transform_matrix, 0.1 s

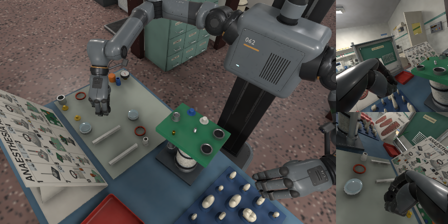R 552 -390 68, 0 1 -100, 82 57 0, 28, tips 17 24 123, 25 68 124, 6 67 124, -13 42 57. L 529 177 235, 23 -53 -82, -84 32 -44, 0, tips 16 -38 123, 24 -49 124, 6 -50 124, -13 -51 121. Base. Camera 849 101 723, -53 -35 -77, -62 78 7
right matrix: -0.573 0.819 -0.002 0.552 0.819 0.573 0.006 -0.390 0.006 0.002 -1.000 0.068; gripper: 0.028; thumb: 0.017 0.024 0.123; index: 0.025 0.068 0.124; middle: 0.006 0.067 0.124; ring: -0.013 0.042 0.057
left matrix: -0.488 -0.843 0.228 0.529 -0.790 0.315 -0.526 0.177 0.371 -0.436 -0.820 0.235; gripper: 0.000; thumb: 0.016 -0.038 0.123; index: 0.024 -0.049 0.124; middle: 0.006 -0.050 0.124; ring: -0.013 -0.051 0.121
base: 0.000 0.000 0.000

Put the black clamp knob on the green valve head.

right matrix: -0.573 0.820 -0.002 0.551 0.820 0.573 0.006 -0.387 0.006 0.002 -1.000 0.085; gripper: 0.013; thumb: 0.018 0.039 0.120; index: 0.025 0.061 0.122; middle: 0.006 0.059 0.122
left thumb: 0.016 -0.041 0.122; index: 0.024 -0.051 0.124; middle: 0.006 -0.050 0.123; ring: -0.013 -0.052 0.121
